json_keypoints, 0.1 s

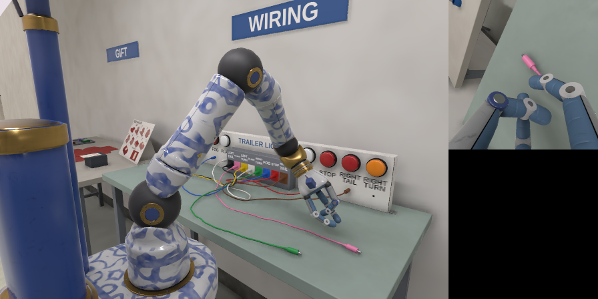R 451 -277 71, -6 -67 -74, 8 73 -68, 24, tips 0 26 111, 15 9 146, -15 9 146. Base. Camera -279 -465 426, 76 61 -22, 62 -78 -1
{"arm": {"points": [457.9, -196.0, 159.2, 449.4, -293.0, 85.8, 452.8, -260.5, 55.8], "thumb": [0.0, 25.7, 110.6], "index": [14.9, 8.6, 146.4], "middle": [-15.4, 8.7, 146.5]}, "base": [0.0, 0.0, 0.000]}

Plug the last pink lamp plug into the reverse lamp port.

{"arm": {"points": [458.9, -205.3, 139.0, 442.8, -301.4, 65.5, 448.7, -269.3, 35.6], "index": [14.8, 8.5, 146.4], "middle": [-15.7, 9.1, 146.2]}, "base": [0.1, 0.0, 0.000]}
